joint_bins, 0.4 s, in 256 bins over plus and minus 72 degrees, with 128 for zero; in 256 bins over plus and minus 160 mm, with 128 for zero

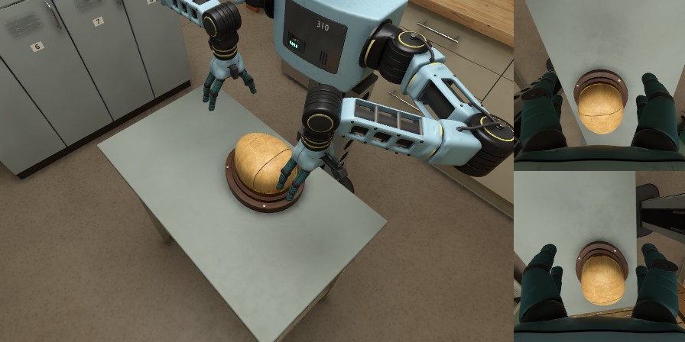R joints 100 43 -86 129 -77 94 102, 329 -99 1012, -2 0 -100, -96 26 2, 112, tips 19 -66 131, 19 66 131, -19 65 131, -19 -66 131. L joints 90 66 -79 123 -83 100 46, 389 237 1010, -2 0 -100, 98 -20 -2, 112, tips 19 66 131, 19 -66 131, -19 -66 131, -19 66 131. Torso joints 682. Base. Camera 780 458 1655, -40 -40 -82, -71 71 0

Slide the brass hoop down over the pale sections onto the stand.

done
